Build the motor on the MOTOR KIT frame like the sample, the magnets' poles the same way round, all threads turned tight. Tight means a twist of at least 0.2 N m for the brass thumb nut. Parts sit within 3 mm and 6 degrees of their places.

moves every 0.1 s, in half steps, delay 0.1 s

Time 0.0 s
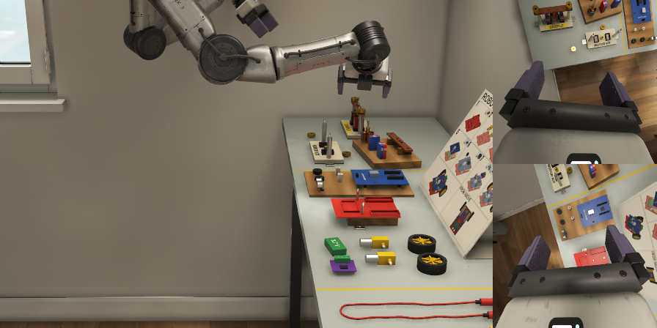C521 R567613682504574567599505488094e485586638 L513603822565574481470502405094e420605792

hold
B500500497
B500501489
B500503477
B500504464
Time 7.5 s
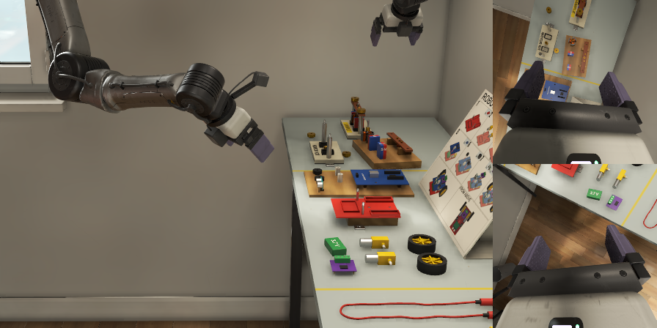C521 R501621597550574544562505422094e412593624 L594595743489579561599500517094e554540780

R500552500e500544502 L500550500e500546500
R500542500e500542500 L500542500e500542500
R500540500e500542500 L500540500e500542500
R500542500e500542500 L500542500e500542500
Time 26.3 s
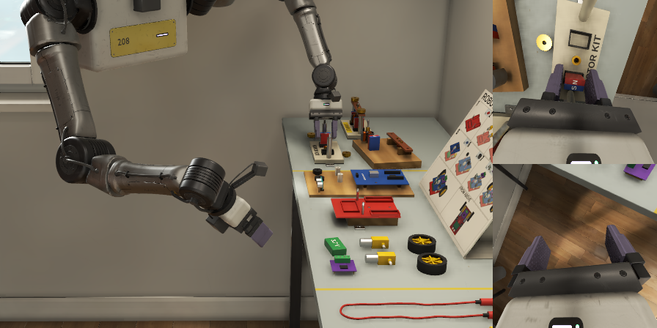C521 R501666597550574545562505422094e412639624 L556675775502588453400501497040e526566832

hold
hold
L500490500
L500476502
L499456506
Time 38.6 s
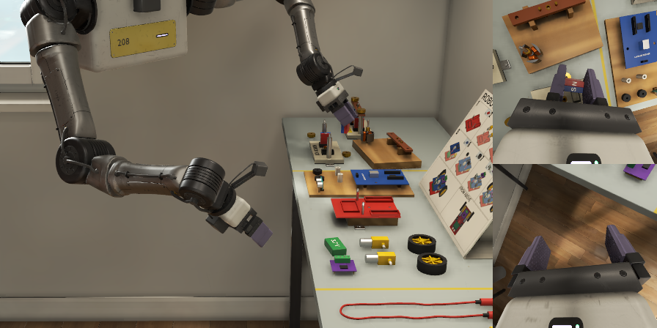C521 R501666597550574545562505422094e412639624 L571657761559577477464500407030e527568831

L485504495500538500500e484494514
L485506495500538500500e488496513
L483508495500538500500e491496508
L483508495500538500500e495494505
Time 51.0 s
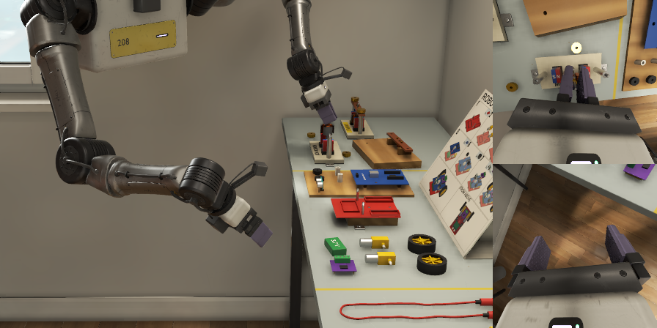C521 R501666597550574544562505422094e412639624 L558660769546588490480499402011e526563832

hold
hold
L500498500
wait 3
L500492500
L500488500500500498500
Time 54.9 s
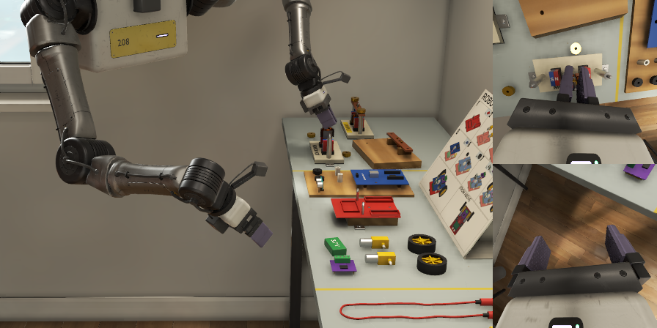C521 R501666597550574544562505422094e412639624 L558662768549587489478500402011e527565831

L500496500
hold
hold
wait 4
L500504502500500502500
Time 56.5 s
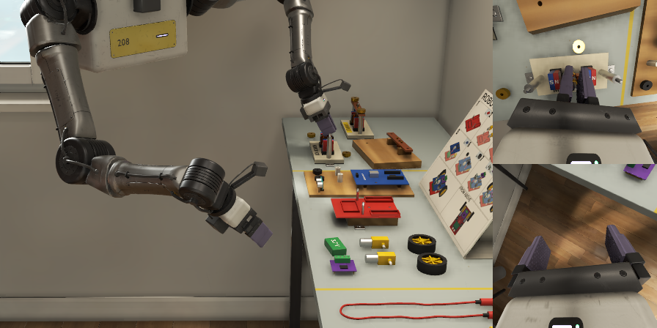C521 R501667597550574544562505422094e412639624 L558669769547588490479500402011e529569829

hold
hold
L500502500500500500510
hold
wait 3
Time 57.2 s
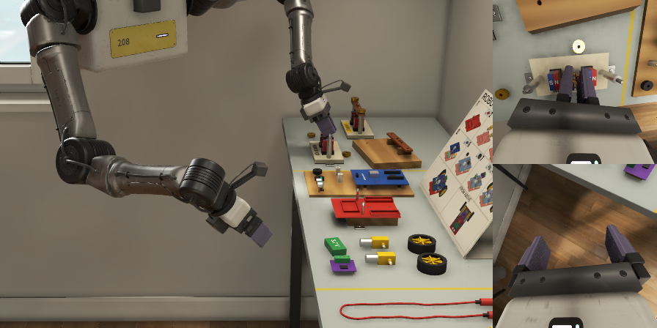C521 R501667597550574545562505422094e412639624 L558669769547588490479500402016e529569829

hold
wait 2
L498490500
L498478500
L496456501
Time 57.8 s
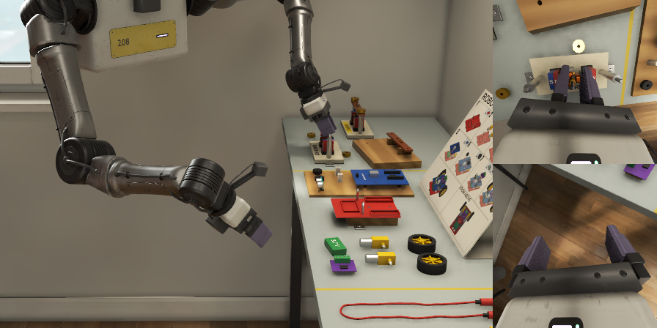C521 R501667597550574545562505422094e412639624 L558668769547588490479500402021e529569829

L497442503500498500500
L505450503500488500500
L516468501500480500500
L526488497500472500500
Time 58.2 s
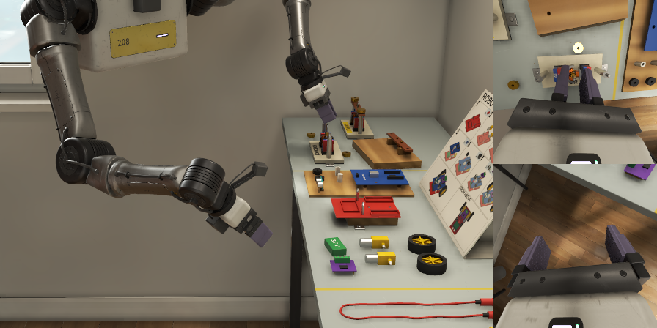C521 R501667597550574545562505422094e412639624 L558658769548588491482500402021e526562832

L534500497500466500500
L536506498500462502500
L536506498500462500500
L535508499500464500500
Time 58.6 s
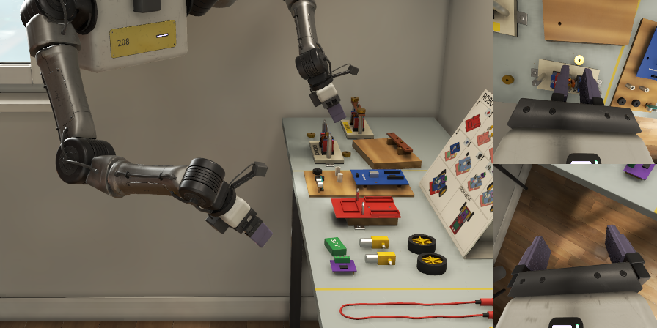C521 R501667597550574544562505422094e412639624 L565657769547588504509500400021e528565830

L536508498500464500500
L536506498500462500500
L535506499500462500521
L535506499500464500500
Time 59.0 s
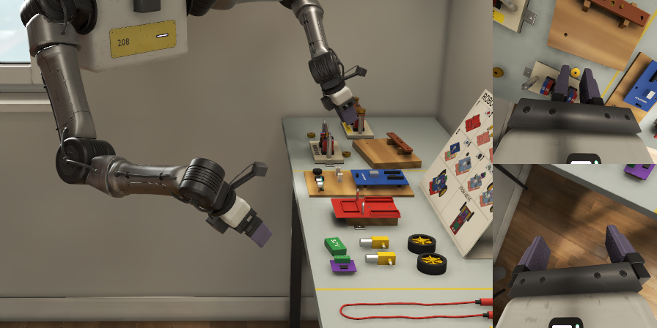C521 R501667597550574544562505422094e412639624 L573659769544588517536499407021e532571826

L535506499502464500500
L534506497502464500500
L534508497500462500500
L535508499500462500500
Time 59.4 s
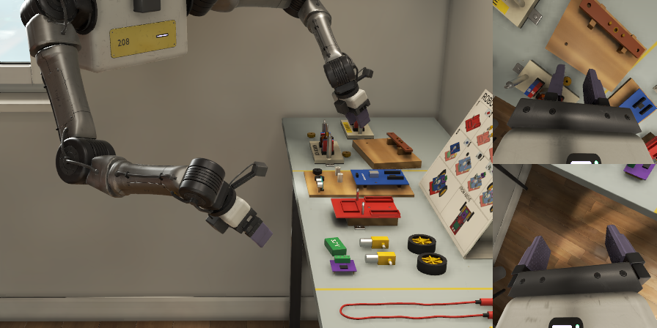C521 R501667597550574544562505422094e412639624 L579660769539588527557500418034e536577821

L535506499500464500500
L534506497500464500500e518516470
L532506497500464500500
L534506497500462500500
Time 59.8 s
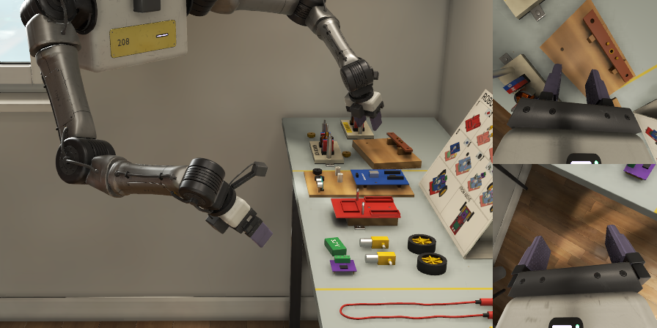C521 R501667597550574544562505422094e412639624 L586662768530588536577500436042e540582815

L532508497500462500500
L532506495500464500500
L532506495500464500500
L534506497500464500500
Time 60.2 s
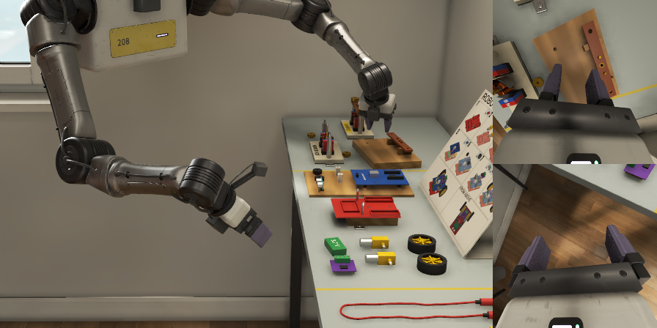C521 R501667597550574544562505422094e412639624 L594663768517588544593500463042e543586808

L534506497500464500500
L534506495500464500500
L532506495500464498500
L530506496500464498500
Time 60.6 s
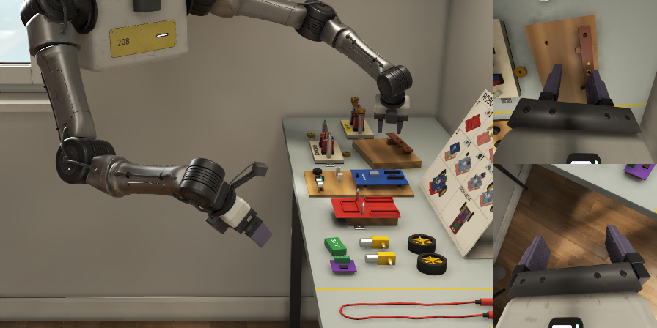C521 R501667597550574544562505422094e412639624 L602665767504588547599501489042e546591800

L530506496500466500500
L526504497502472500500
L520504496500478500500
L512504498500486500500
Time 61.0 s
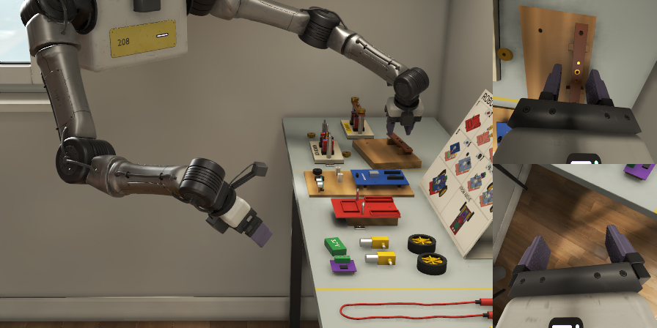C521 R501667597550574544562505422094e412639624 L607666766494588547599500512042e548595790

L508502500500492500500
hold
hold
hold
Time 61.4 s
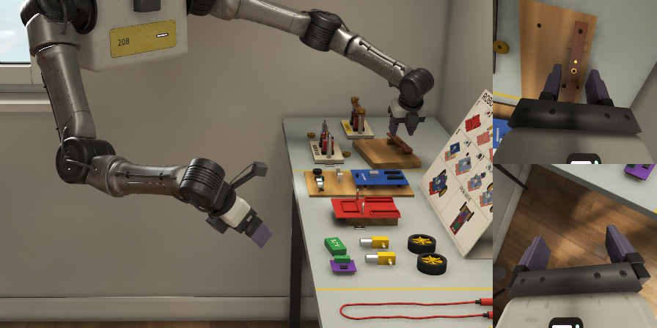C521 R501667597550574544562505422094e412639624 L609666766491588546598501518042e549596787

L500500500
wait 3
L499508504
L500520508
L499532513502498498500
L497538513
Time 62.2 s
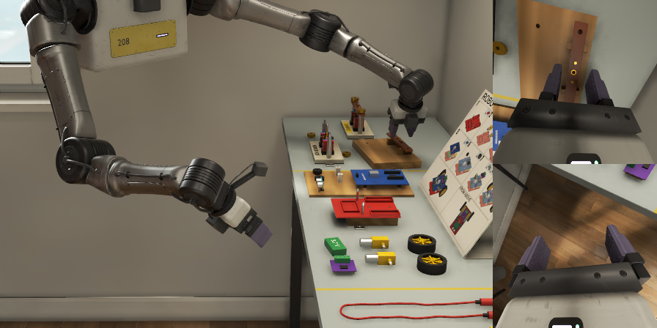C521 R501667597550574545562505422094e412639624 L609667767491588546598501517042e549597787

L497532513
L500522508
hold
L500504500
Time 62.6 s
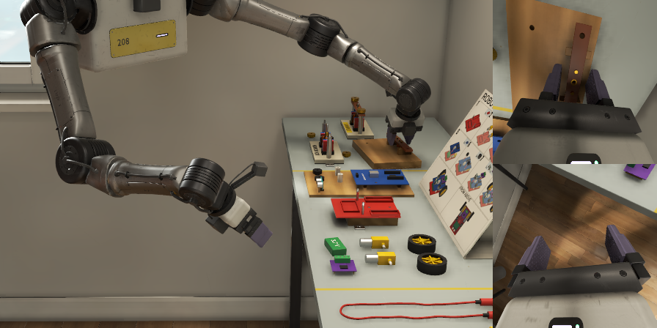C521 R501667597550574545562505422094e412639624 L608675769492588547598499518042e548600786

hold
L500500500500500500460
L500498500500500500460
L500498500500500500460
L500500500
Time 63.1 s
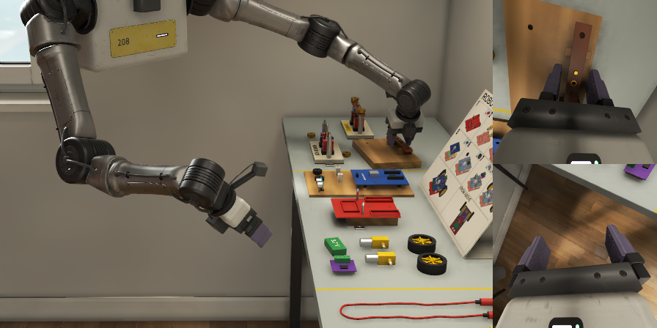C521 R501667597550574545562505422094e412639624 L608675769492588547598499518042e548600785

hold
L500500500500500500465
L500500500
hold
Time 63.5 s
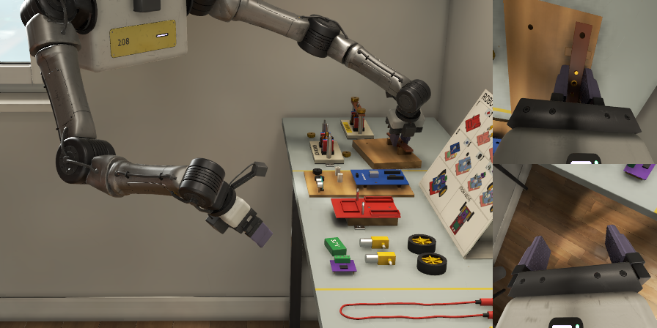C521 R501667597550574545562505422094e412639624 L608675769492588546598499518022e548600785

hold
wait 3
L500490500
L500478500
L500456500
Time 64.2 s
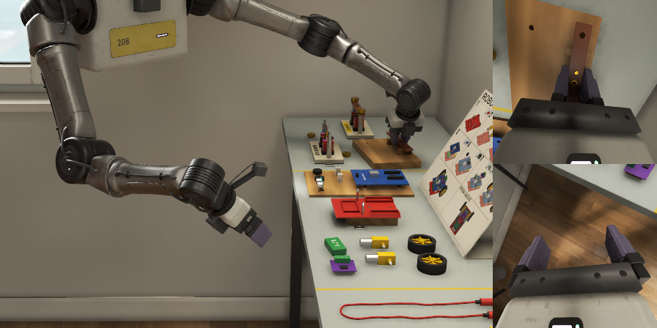C521 R501667597550574544562505422094e412639624 L608674769492588547598499518021e548600786

L496442501
L478440503500502500500
L454450504500504502500
L427464505500506502500e484460569
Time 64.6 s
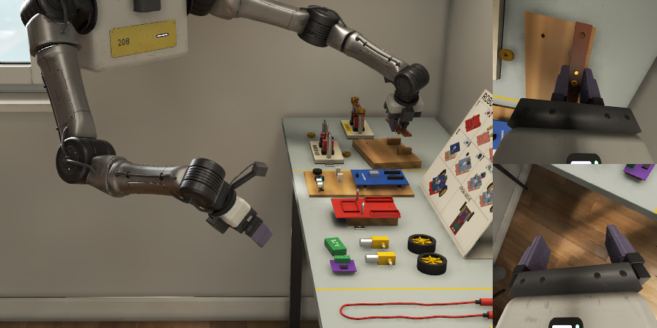C521 R502666597550574545562505422094e412639624 L605662769493588547599499517021e548594793

L409474507500508500500
L401480507498508502500
L399482507498506502500
L399480507500506502500
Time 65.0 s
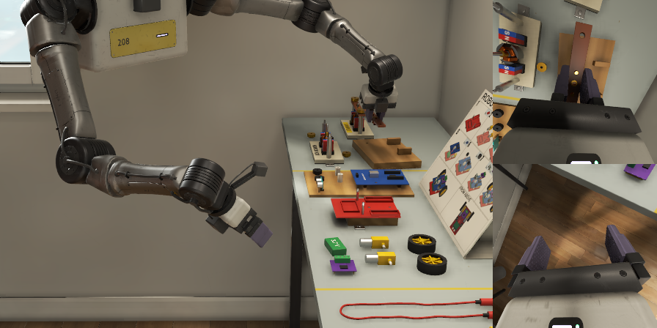C521 R501667597550574545562505422094e412639624 L587657770495588547599499511021e543586807

L399480507500508502500
L401480507500508502500
L405484506500506500500
L423500504500506500500
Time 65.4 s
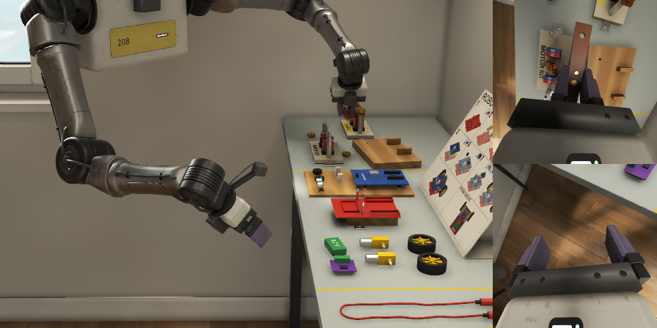C521 R501667597550574545562505422094e412639624 L566652771498588547600499506021e538579817

L444516504500504502500
L470532502
L490538500
L498532500
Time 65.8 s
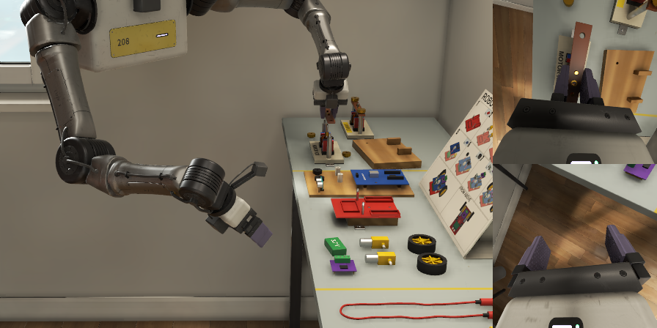C521 R501667597550574545562505422094e412639624 L556656772498588547600500504021e537578820

L500522500
hold
hold
hold
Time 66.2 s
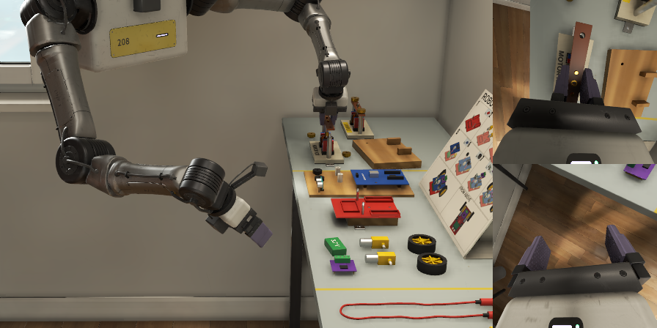C521 R501667597550574544562505422094e412639624 L555660772498588547600500504021e537580819

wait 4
L500504500
L500508500
L500514500500502500500
L500518500
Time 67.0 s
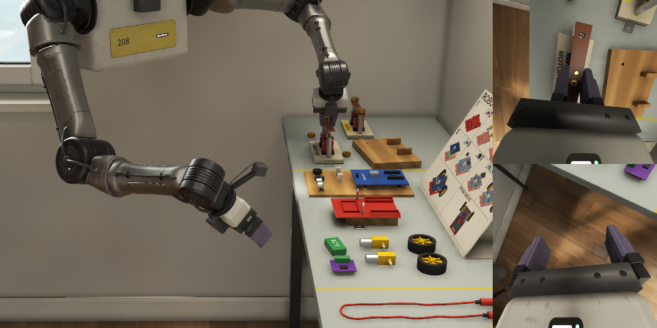C521 R501667597550574545562505422094e412639624 L556661772498588547600500504021e537580819

L500522500
L500522498
L500518498
L500512500
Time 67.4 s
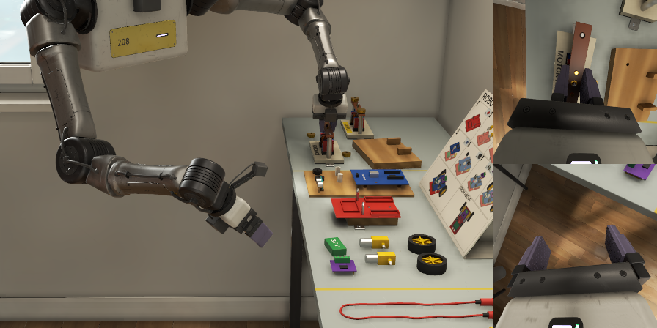C521 R501667597550574544562505422094e412639624 L555666772499588547600500503021e538583817

hold
hold
L500502500500500500510
hold
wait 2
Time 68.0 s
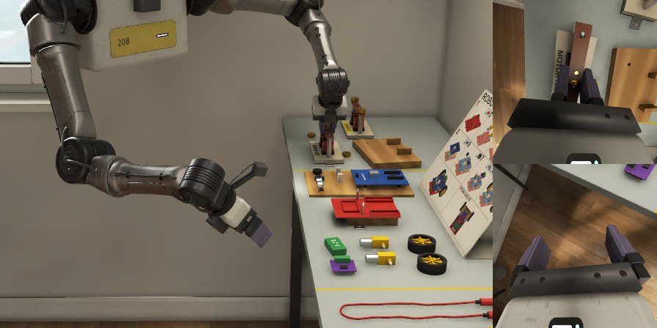C521 R501667597550574545562505422094e412639624 L556666772499588547600500503021e538583817

hold
hold
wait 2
L500490498
L501478496
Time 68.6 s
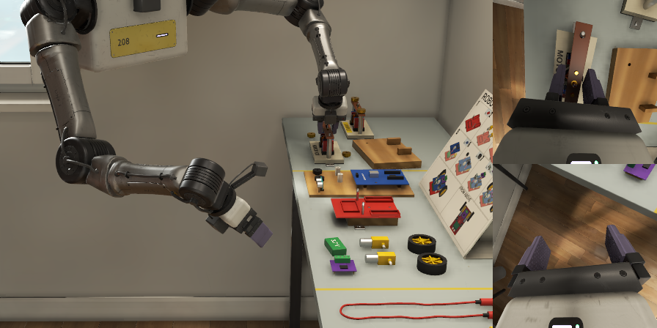C521 R501667597550574545562505422094e412639624 L555667772499588547600500503031e538583817

L501458494
L500446498498498500500
L495456515492492500500
L490478541488484501500
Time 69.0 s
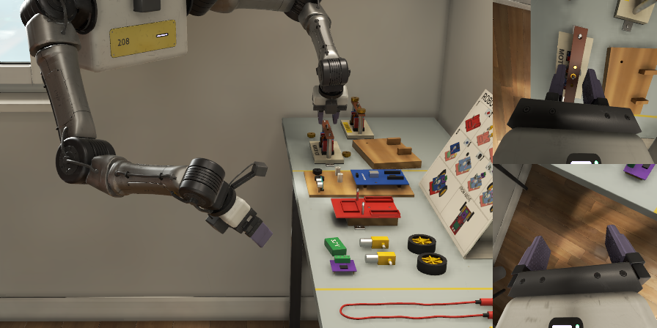C521 R501667597550574544562505422094e412639624 L555659771499588547600500503031e537580819

L484498567482478500500
L482510579477476497514
L481514586474474495500
L483518581474474495500e453432541
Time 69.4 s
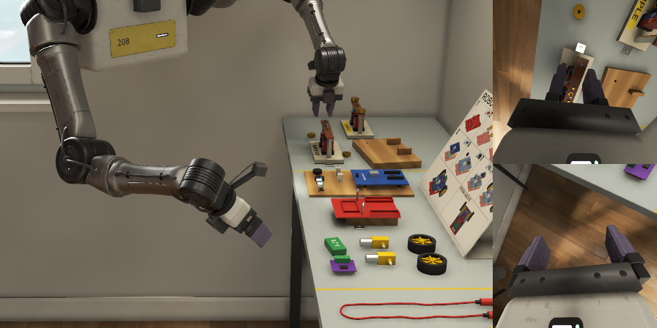C521 R501667597550574545562505422094e412639624 L552657783494594535598500517031e530566828

L485526575474474493500
L487538566476474493500
L488550560478474492500
L490556551479476490500
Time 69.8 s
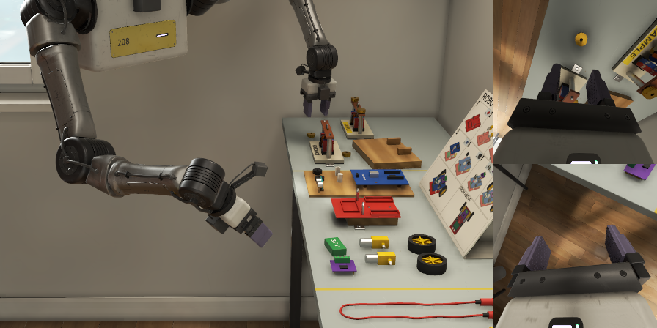C521 R501667597550574545562505422094e412639624 L549663799494599516593500536045e522555835

L492552540482480492500
L494544530486484493500
L497530517491490496500
L498518511495494497500
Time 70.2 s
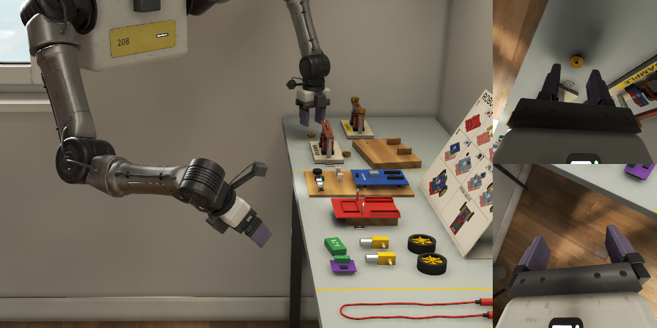C521 R501667597550574545562505422094e412639624 L547674808499600502587500550045e522555835

hold
L500502502
hold
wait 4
L502508498498500500500
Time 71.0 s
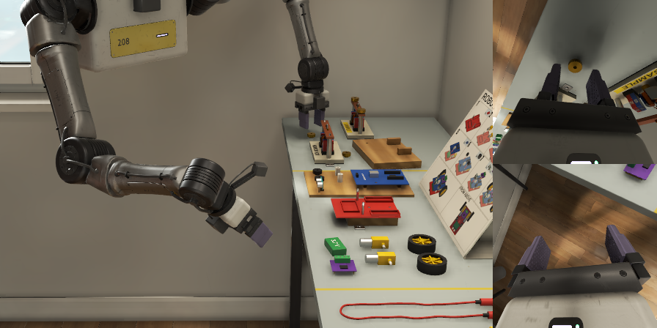C521 R501667597550574545562505422094e412639624 L547676810500600500585500552045e522556835

L502518498
L500530500
L500538500
L500532500
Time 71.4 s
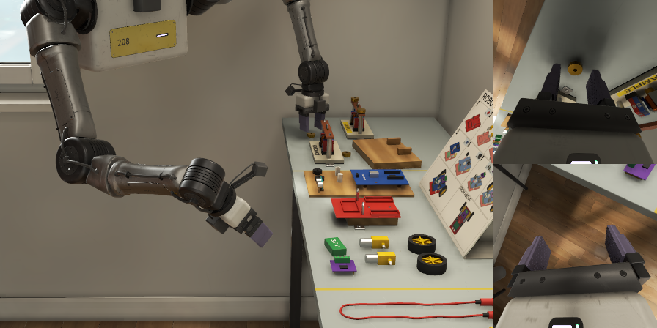C521 R501667597550574545562505422094e412639624 L547680809500600500585500552045e524559834

L500520500
L500508500
hold
hold
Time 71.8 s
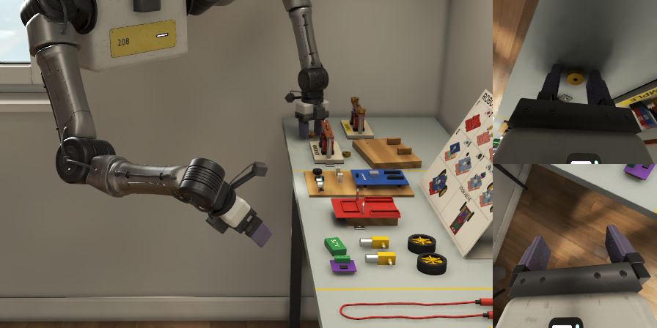C521 R501667597550574544562505422094e412639624 L547684809500600500585500552045e526563832

L500500500500500500460
L500500500500500500460
L500500500500500500460
hold
L500500500500500500463
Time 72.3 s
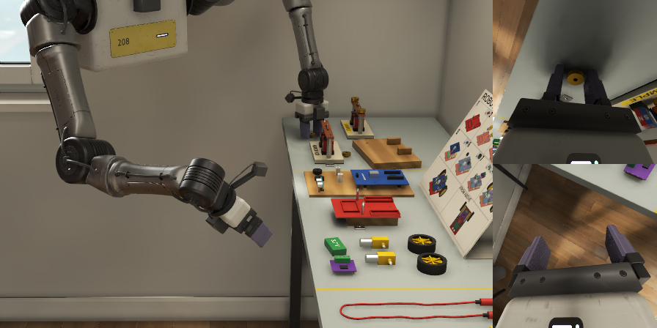C521 R501667597550574545562505422094e412639624 L547684809500600500585500552032e526563832

hold
hold
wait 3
L500490500
L502478500500498500500
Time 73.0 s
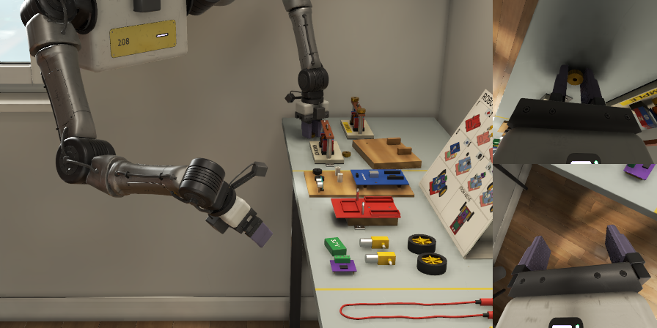C521 R501667597550574545562505422094e412639624 L547684809500600500585500552024e526563832

L503456495500494500500
L504438489500488500500
L506428480500478500500
L512428469500470500500e473464516
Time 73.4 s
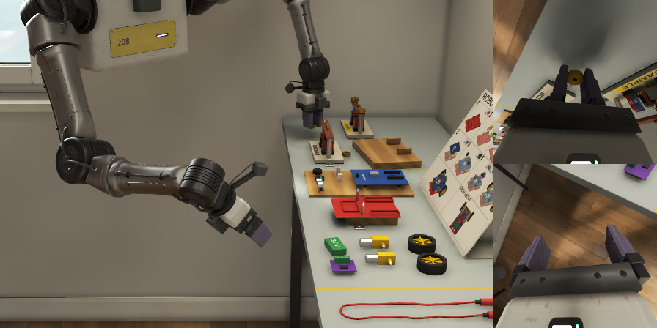C521 R501667597550574545562505422094e412639624 L548674808500600500582500558024e522557834

L515436456498464500500e478478513
L515448448498464500500
L518462439500464500500
L521472434500466500500
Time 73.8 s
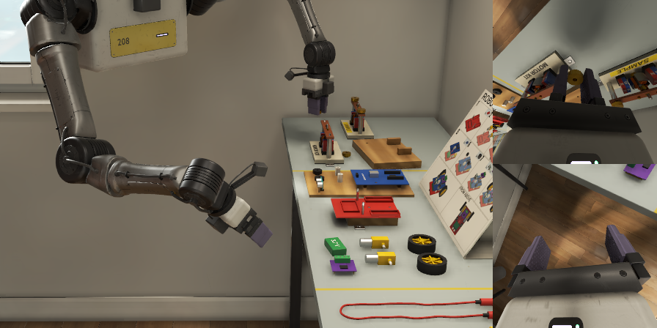C521 R501667597550574545562505422094e412639624 L551661798500600499564500577024e518551837

L520488439500470500500
L517500454500478500500
L509508474500488500500
L504510489
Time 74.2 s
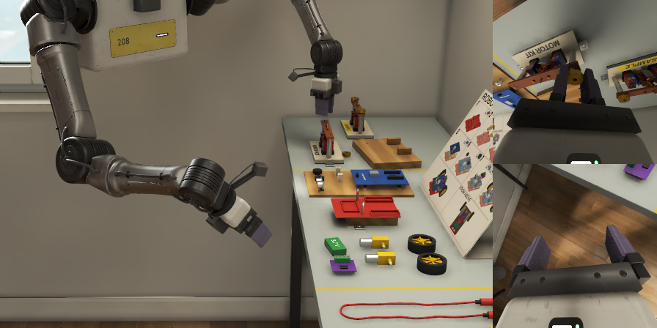C521 R501667597550574544562505422094e412639624 L555659787500600499548500588024e521555835

hold
L500504500
hold
hold
hold
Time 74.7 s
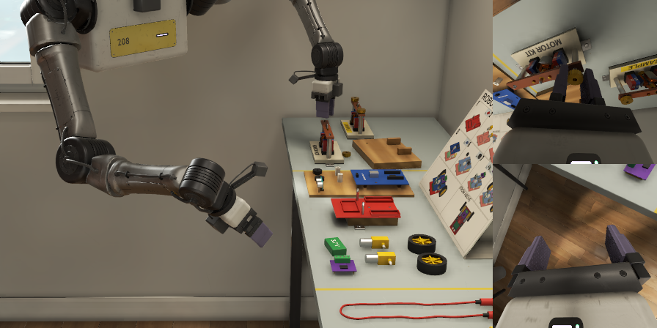C521 R501667597550574545562505422094e412639624 L555661786500600499548500588024e523557834

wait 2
L500502500
L500506502
L500510502500500502500
L502512500
L502510498
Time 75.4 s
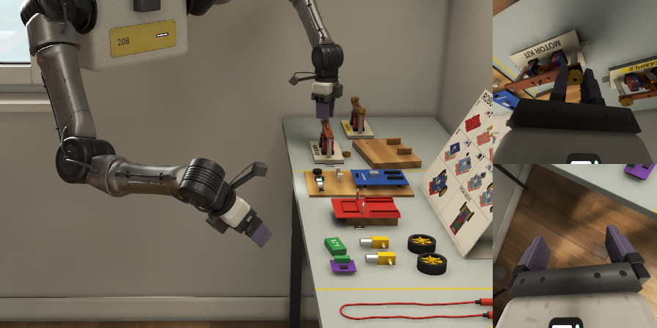C521 R501667597550574545562505422094e412639624 L555662787500600500548500588024e523557834

L500506500
hold
hold
L500502500500542500500
L500502500500586498500
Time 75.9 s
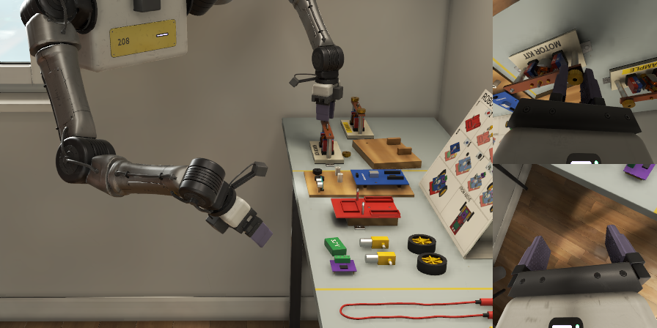C521 R501667597550574544562505422094e412639624 L555663786499600500548501588024e524558834

L500502500500606498500
L500502500500606500500
L500502500500606500500
L500502500500606500500
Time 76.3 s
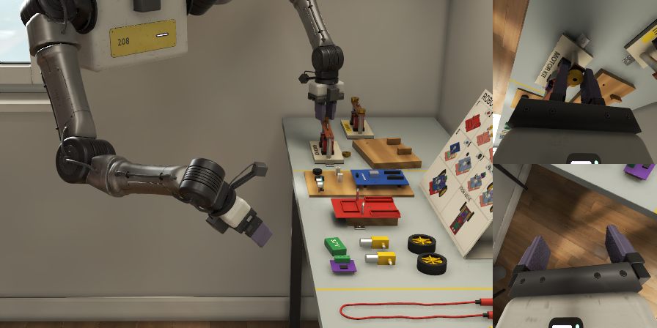C521 R501667597550574545562505422094e412639624 L555663786499600500592500538024e524558833

L500502500500608500500e500504500
L500502502500608500500
L500502502498608500500
L500502502498606500500
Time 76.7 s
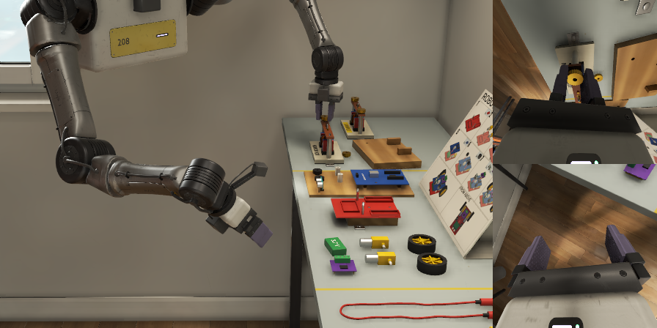C521 R501667597550574545562505422094e412639624 L555663786500600500593500463024e524558833

L500502502500606500500
L500500502500608500500
L500500502500608500500
L500500502500606500500
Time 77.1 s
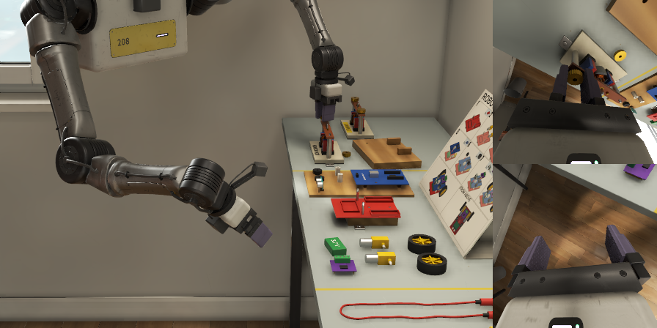C521 R501667597550574544562505422094e412639624 L555663786500600500540500408024e525557833

L500500502500606500500e500502500
L500500502500606500500
L500500502498606500500
L500500502498600500512
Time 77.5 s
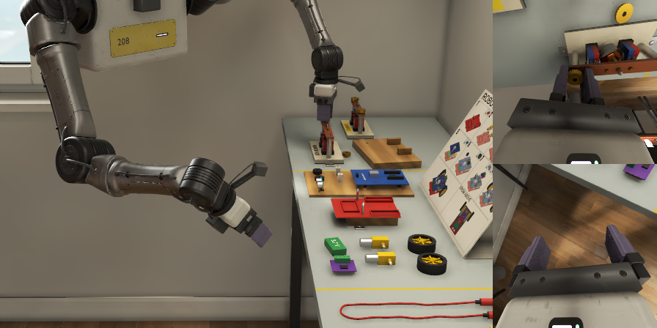C521 R501666597550574544562505422094e412639624 L555663786500600500473500404024e525557833

L500500502500564500500
hold
hold
L500500500
